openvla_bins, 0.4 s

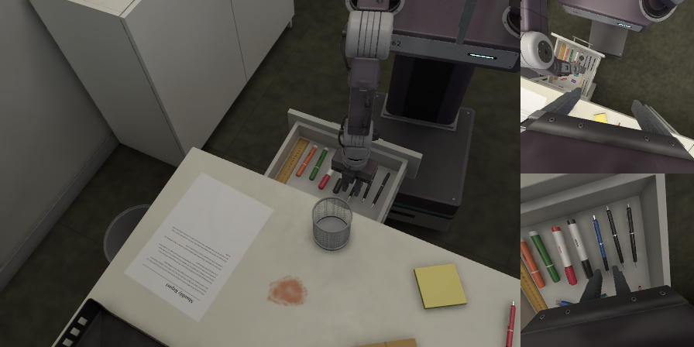R 259 44 1326, 11 54 84, 87 37 -34, 24. L 396 -220 771, 11 52 85, 94 23 -26, 110. Camera 1219, -11 -52 -85

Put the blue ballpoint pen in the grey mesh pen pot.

130 138 145 129 128 128 56 128 128 128 128 128 128 255
